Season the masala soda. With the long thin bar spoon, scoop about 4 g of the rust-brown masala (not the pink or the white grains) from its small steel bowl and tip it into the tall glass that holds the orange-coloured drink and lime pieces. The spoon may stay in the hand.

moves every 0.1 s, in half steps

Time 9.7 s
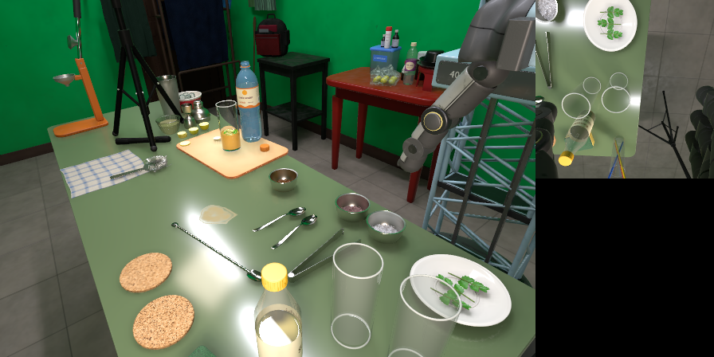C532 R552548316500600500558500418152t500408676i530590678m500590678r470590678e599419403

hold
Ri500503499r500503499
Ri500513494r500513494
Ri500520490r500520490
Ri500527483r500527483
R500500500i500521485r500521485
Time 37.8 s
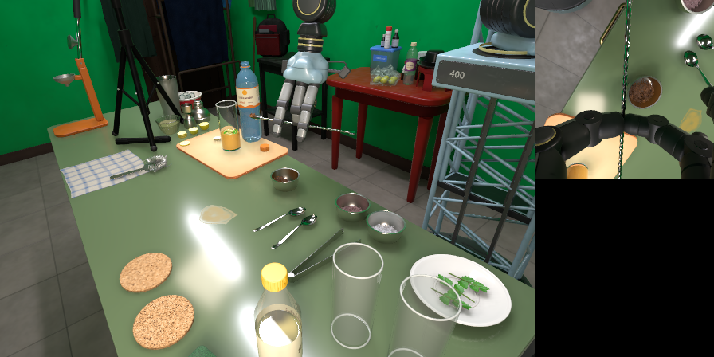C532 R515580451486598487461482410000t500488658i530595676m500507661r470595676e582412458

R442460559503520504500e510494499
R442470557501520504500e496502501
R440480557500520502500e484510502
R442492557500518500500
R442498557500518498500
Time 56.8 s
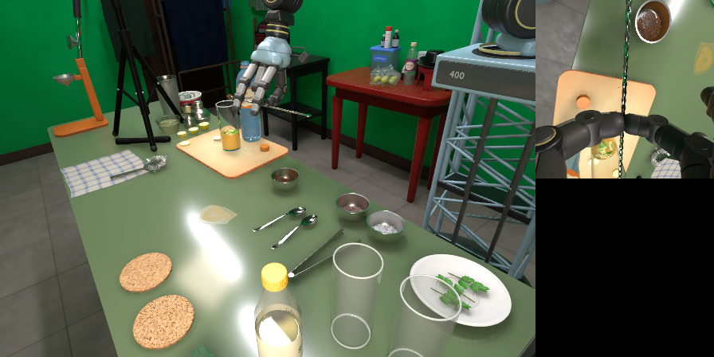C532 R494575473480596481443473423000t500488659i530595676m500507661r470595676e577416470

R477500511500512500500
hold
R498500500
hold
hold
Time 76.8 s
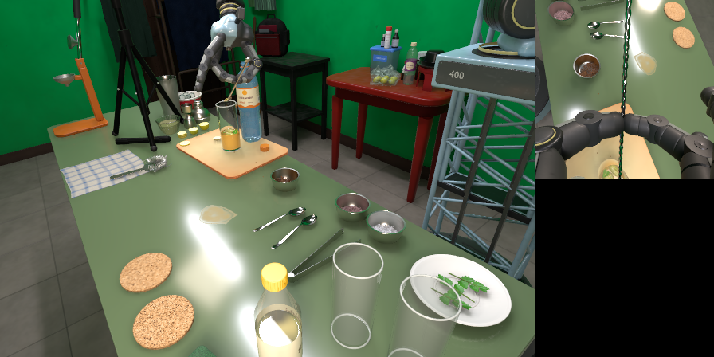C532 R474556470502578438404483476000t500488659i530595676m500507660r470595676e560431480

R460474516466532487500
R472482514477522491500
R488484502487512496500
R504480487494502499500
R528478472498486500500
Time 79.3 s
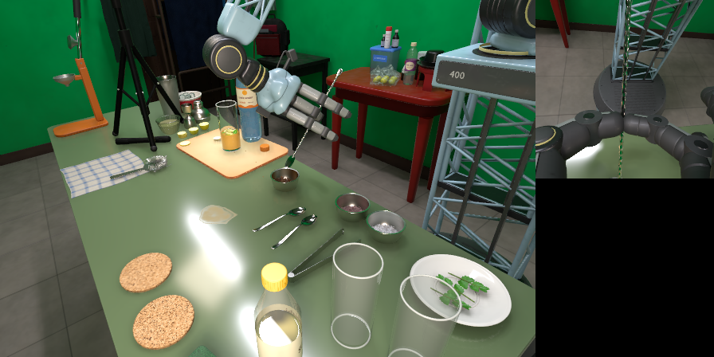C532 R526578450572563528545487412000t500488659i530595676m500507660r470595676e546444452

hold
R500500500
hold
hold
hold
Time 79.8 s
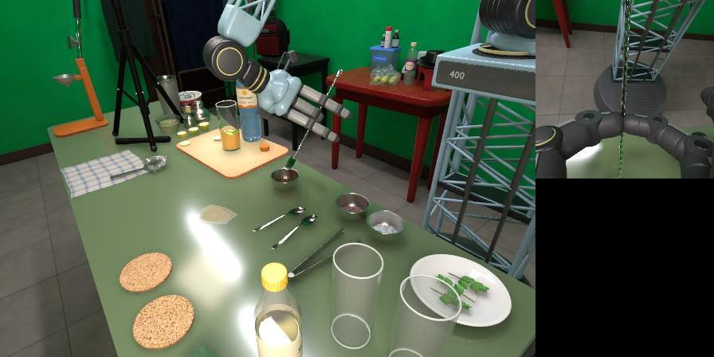C532 R526578450572563528545487412000t500488659i530595676m500507660r470595676e545445452

hold
R500524500
R498546500502500498500
R496558499503500495500
R495552497
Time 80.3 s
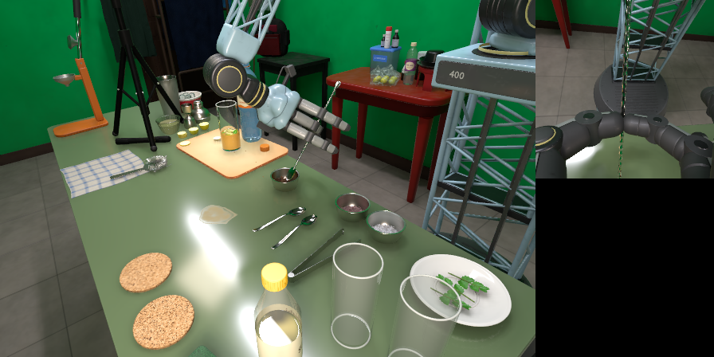C532 R525587450574561529545487412000t500488659i530595676m500507660r470595676e541451451

R502542500492502511500
R509536507481502525500
R509528509478500529500
R507528505480500527500
R502526500483500525500
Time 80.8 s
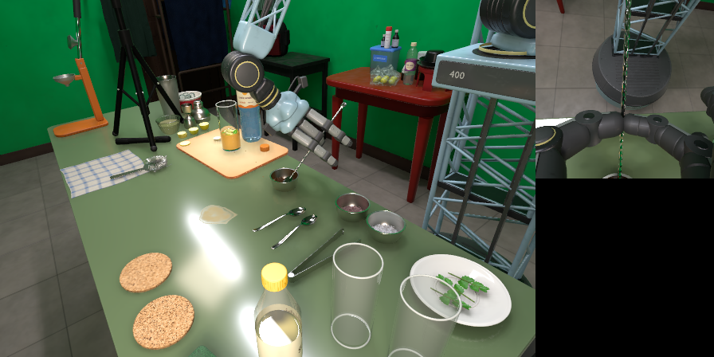C532 R526597450560578519547484413000t500488659i530595676m500507660r470595676e544447457

R503522504483500523500
R511522508480500527500
R518526516476500532500
R523526519476500532500
R521526517476500532500
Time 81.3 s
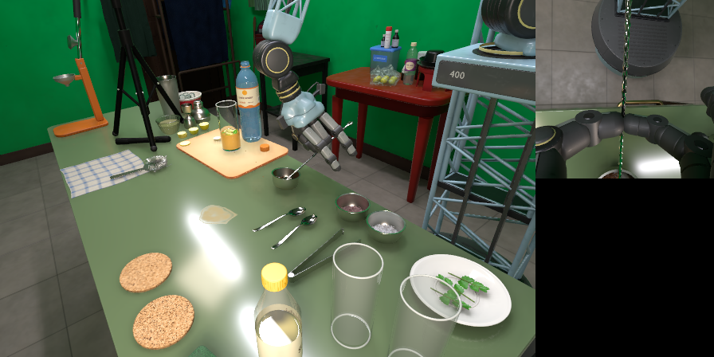C532 R530604453539592503552481417000t500488659i530595676m500507660r470595676e551438467

R516524512478500529500
R511518508481500525500
R505510503488500514500
R498502498495500507500
R493496495
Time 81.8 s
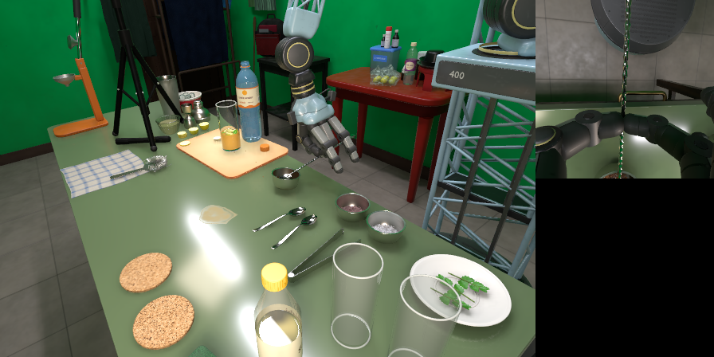C532 R531607454524597493555480419000t500488659i530595676m500507660r470595676e556434477

R495494495
R498494498496500503500
R502494502495500505500
R505496503495502507500
R507496503497502505500
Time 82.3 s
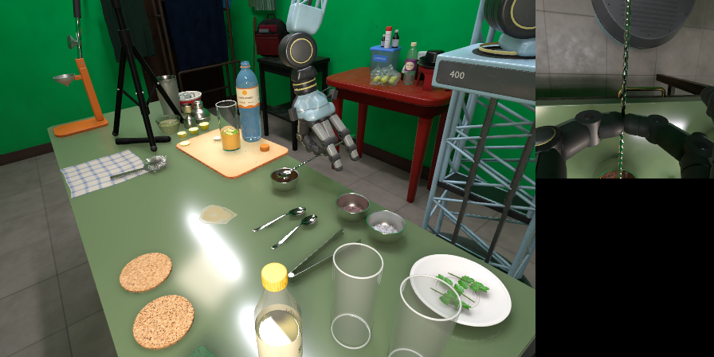C532 R531606454521597490556480419000t500488659i530595676m500507660r470595676e558433479

R507494505497500505500
R507490507495500507500
R507482509493504509500
R505472509493508509500
R498462512493516509500
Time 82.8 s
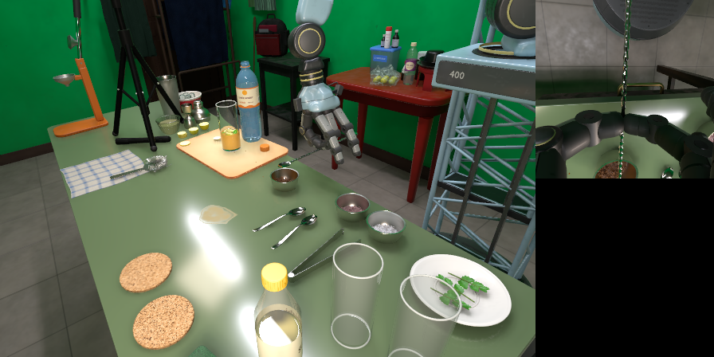C532 R532601455514598485554480418000t500488659i530595676m500507660r470595676e564429485

R490452514495524509500
R482448517497534507500
R476446518497540507500e551462501
R471448520497546507500
R467448523499548506500
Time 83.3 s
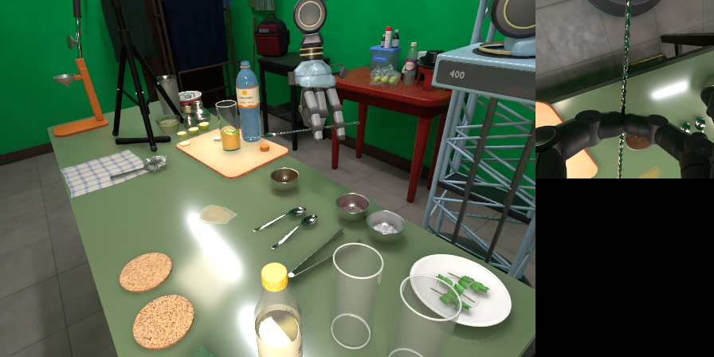C532 R526588460501598480524480405000t500488659i530595676m500507660r470595676e578419487

R465450521499548506500
R458454520499548506500
R453460521499550506500
R447468522499550504500
R442476520498548502500
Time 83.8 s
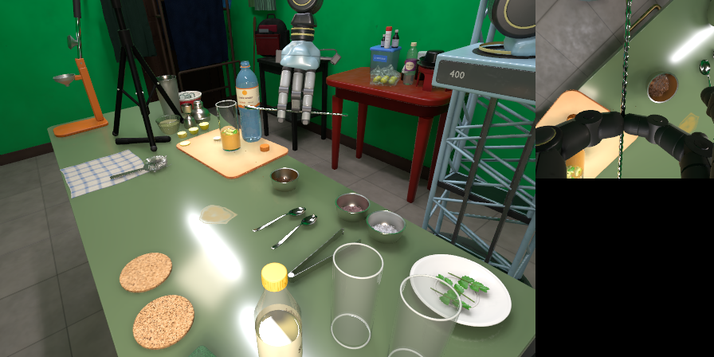C532 R514577466488598482481480404000t500488659i530595676m500507660r470595676e586413483

R437484523500548502500
R433492524500546500500
R430498522500544498500
R437500523500538498500
R446500520500530500500
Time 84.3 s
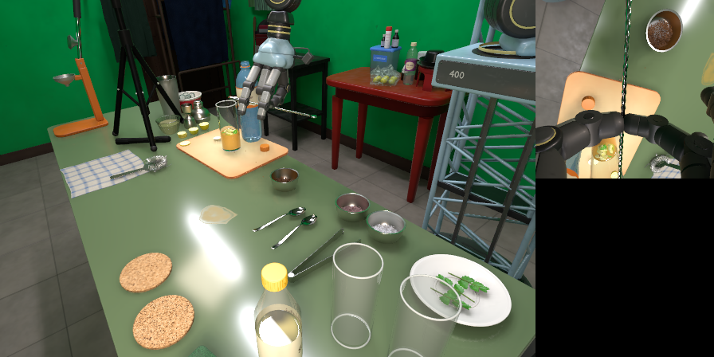C532 R497576472483598487446480418000t500488659i530595676m500507660r470595676e579416477

R464500513500522500500
R475500510500514500500
hold
hold
hold
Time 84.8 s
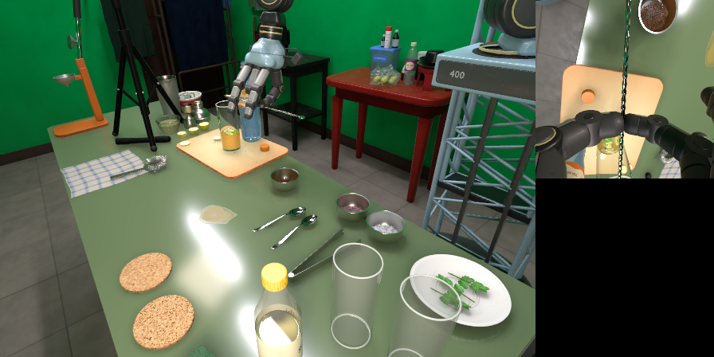C532 R492576474482598488439480423000t500488659i530595676m500507660r470595676e576417475

R500500500
hold
hold
R497494496497504496500
R493486493491508491500
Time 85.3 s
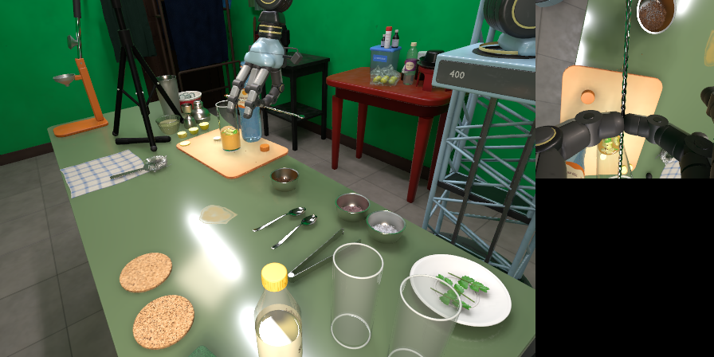C532 R492575473484598487438480424000t500488659i530595676m500507660r470595676e576417475

R484472488481516483500
R476460485470524472500
R463450485463530465500
R454448489456534464500
R447450496455536466500
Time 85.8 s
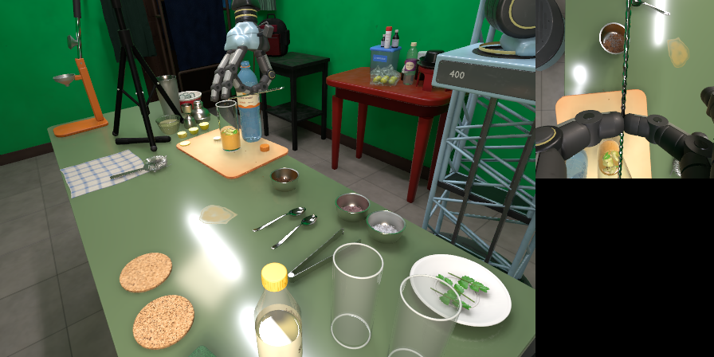C532 R484564469502592461417480449000t500488659i530595676m500507660r470595676e570423481

R444452502453540470500
R443456508452542477500
R446460516455544480500
R455470521461536485500
R466480515472526490500
